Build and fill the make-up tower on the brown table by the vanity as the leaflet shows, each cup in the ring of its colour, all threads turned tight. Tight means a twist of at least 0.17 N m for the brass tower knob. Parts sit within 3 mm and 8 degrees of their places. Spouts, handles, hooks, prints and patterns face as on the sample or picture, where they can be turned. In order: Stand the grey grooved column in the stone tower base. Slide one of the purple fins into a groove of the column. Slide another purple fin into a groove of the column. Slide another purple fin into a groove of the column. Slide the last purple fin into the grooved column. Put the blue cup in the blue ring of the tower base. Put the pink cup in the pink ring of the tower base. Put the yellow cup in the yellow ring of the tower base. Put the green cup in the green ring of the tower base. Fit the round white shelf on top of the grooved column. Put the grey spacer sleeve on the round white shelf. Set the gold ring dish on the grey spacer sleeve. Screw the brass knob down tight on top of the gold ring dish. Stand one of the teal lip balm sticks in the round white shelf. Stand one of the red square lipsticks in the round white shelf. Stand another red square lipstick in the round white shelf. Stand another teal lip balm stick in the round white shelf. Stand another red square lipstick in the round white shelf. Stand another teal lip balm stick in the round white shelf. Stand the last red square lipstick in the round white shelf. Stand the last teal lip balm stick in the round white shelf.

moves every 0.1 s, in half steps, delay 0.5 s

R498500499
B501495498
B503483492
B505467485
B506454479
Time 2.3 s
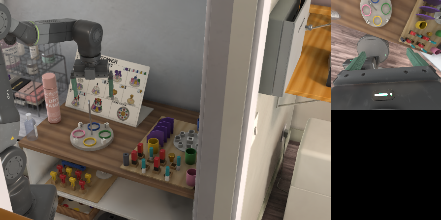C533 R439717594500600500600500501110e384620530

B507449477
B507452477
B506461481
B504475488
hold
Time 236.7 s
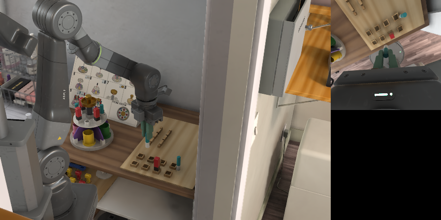C533 R481744578501600500573499432013e424622539

R417490558502470501500
R415492558502470501500
R415496558501470503500
R417500558499470502500
R424510554499472502500
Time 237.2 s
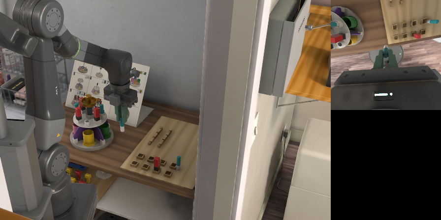C533 R458739593500600500590499456013e415621537

R436518546502476501500
R458524530502484501500
R478522514501492503500
R492514504
R499504502500500500500
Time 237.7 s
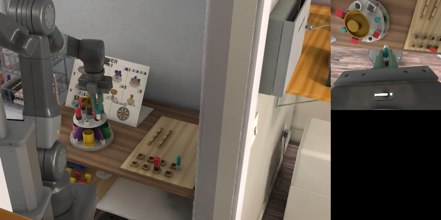C533 R435738609500600500599499483013e411621542

hold
R501500498
R501502498
R501508498
R501516498
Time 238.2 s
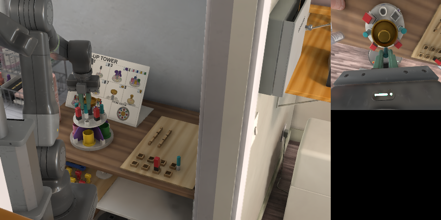C533 R427743615499600500600501494013e410623547

R499516497
R498514499
R500514500
R501516498502500501500
R501516498
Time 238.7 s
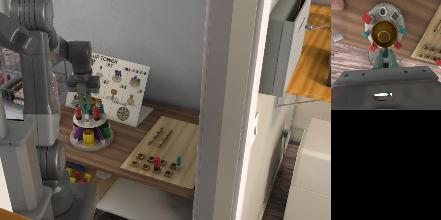C533 R427744615500600500600500494013e410623549

R500512500
R500508500
hold
hold
R501500498500500500510
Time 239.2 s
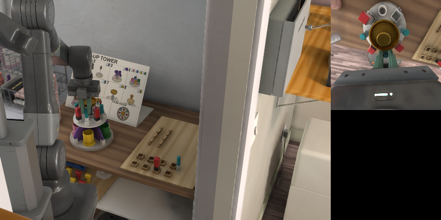C533 R427748615500600500600500494013e410624552

R501500498500500500506
hold
hold
hold
hold
hold
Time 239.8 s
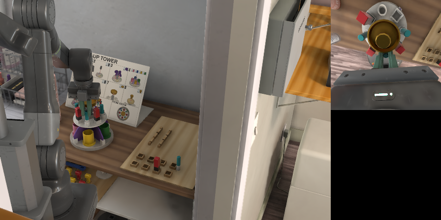C533 R427750615499600501600501494013e410624553

hold
hold
hold
hold
hold
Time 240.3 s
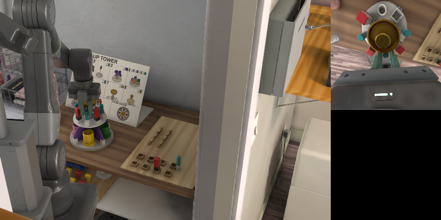C533 R427750615499600501600501494019e410624553

R501488498
R501474498
R503462497500498500500
R511456493500494500500
R527460482500486500500
R544472471500476500507
R559486463500470500500
R565498459498466499500
R567510458498464499500
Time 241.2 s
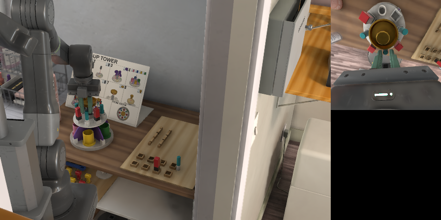C533 R428744614499600501600501495019e410622547

R567516458501464498500
R567520458501464498500
R567522458501464498500
R567524459499466497500
R567526459499466497500
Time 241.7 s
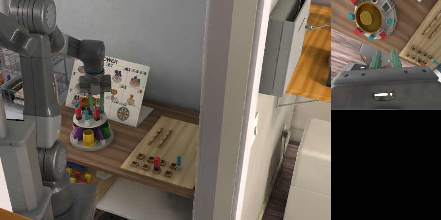C533 R440739606499600500598501518026e413621541

R565526457500464500500
R565528457500464500500
R567530459499464497500
R567532459499464497500
R567534458501464498500
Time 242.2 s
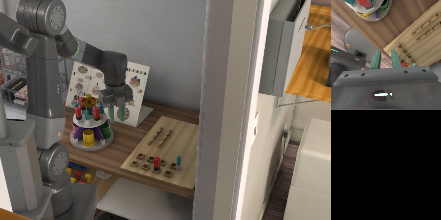C533 R459745595499600500587500550026e418622542

R565538459501464498500
R559542463501468498500
R551544467500472500500
R533538477498482499500
R516528491499492497500
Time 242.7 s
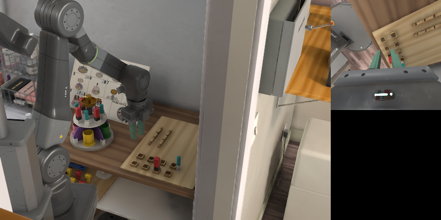C533 R480754582499600500562500578026e432625548

R503514497501496498500
hold
hold
hold
hold
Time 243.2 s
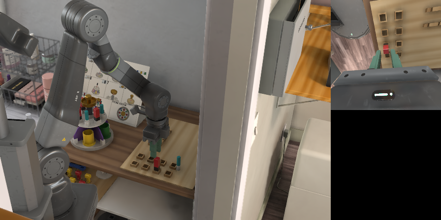C533 R494765574499600500541500591026e446631553

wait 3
R497510501
R497522501
R498526499
R498522499
R498514499
hold
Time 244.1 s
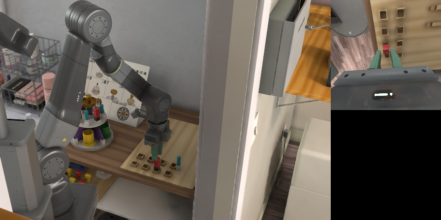C533 R494766573500600500540500592026e446631554

hold
R498498499500500500486
hold
hold
hold
